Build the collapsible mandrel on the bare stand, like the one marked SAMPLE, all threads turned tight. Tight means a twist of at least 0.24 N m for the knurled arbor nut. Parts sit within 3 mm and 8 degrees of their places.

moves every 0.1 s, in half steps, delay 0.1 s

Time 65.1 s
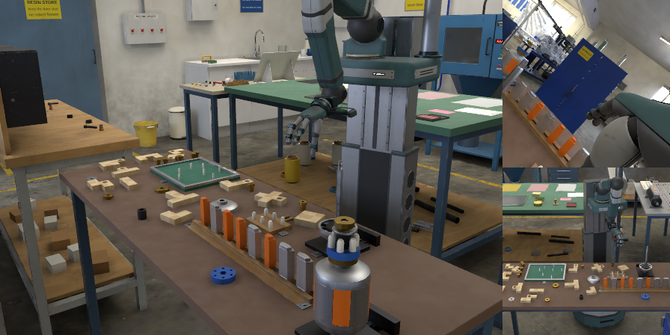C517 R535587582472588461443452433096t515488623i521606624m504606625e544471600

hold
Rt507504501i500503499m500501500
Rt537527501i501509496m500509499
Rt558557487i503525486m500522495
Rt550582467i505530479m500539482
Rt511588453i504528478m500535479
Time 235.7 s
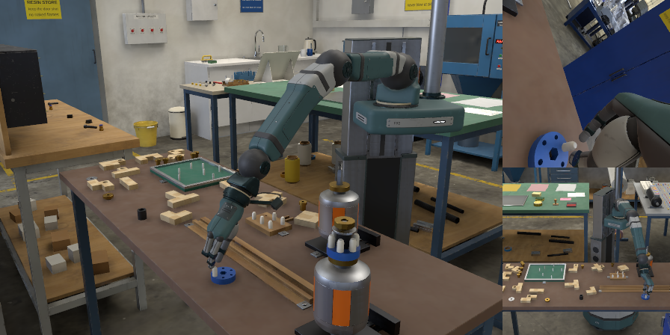C517 R477628495474596508455496411007t515531624i516563625m507543572e553530569

R531450564500504500500
R538462584501506498500
R543472595502506497500m500501501
R545482599504506498500
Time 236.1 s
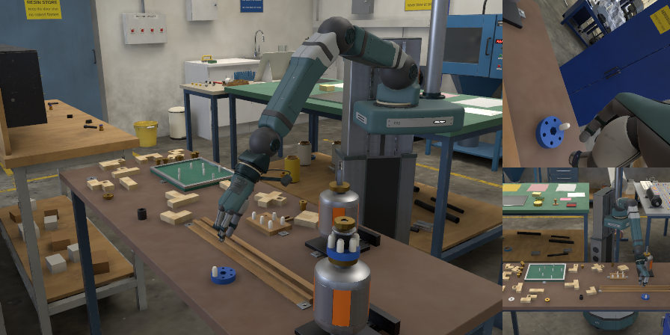C517 R484618509475596509452495412007t515531624i515563625m506543574e555510574

R544488600504506498500
R544492600502508497500
R544494600502508497500
R544496600502508497500
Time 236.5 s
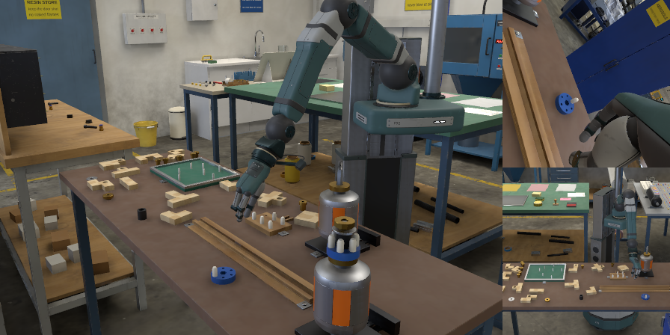C517 R494616530476596511448497415007t515531624i515563625m506544574e557494582

R543498602502510497500
R543502602502510497500
R543506602503510500500
R542512599503512500500
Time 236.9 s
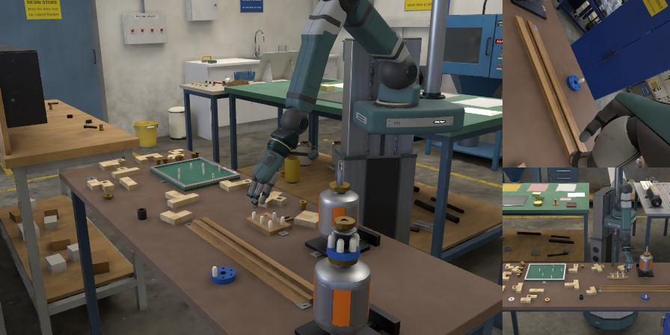C517 R504615551478597514442499419007t515531624i515563625m506544574e560485590

R542520596502512497500
R534530583501512498500
R523538561501508498500
R513538537501504498500
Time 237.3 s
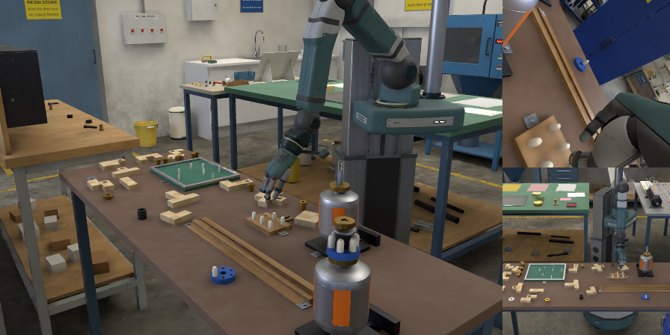C517 R513620569480597516435499424007t515531624i515563625m506544574e558483596

R506532516
R501522506500500500500
R499516502
hold
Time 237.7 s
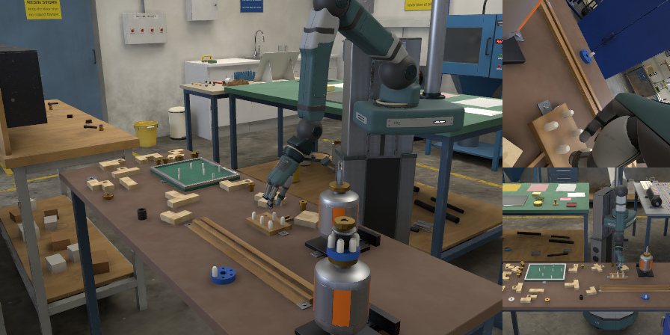C517 R514626573480597517434500425007t515531624i515563625m506544574e554487595

R500504500
hold
R500500500
hold
R500506500t500497500i500503500
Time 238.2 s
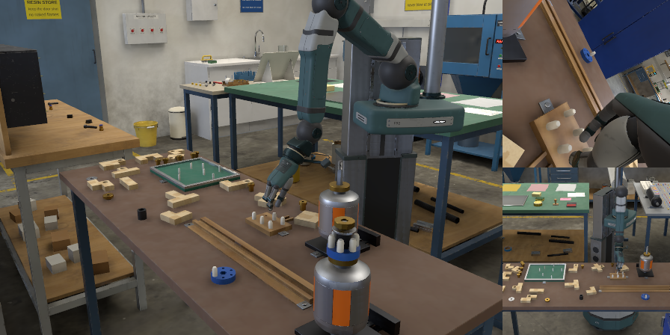C517 R514627573480597517434500425007t515531624i515563625m506544574e553489595

R500520500
R500526500
R500522500
R500516500
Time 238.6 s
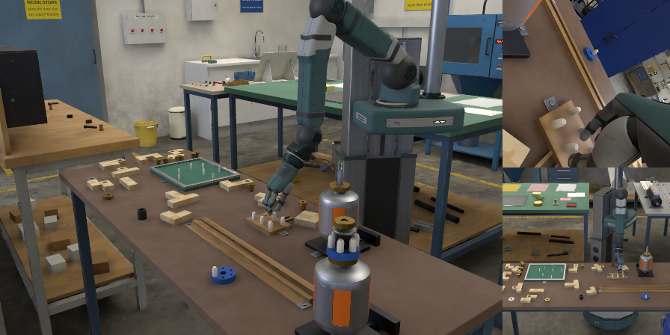C517 R514631573480597517434500425011t515528624i515565625m506544575e551492594

R500512500
R500508500
hold
hold
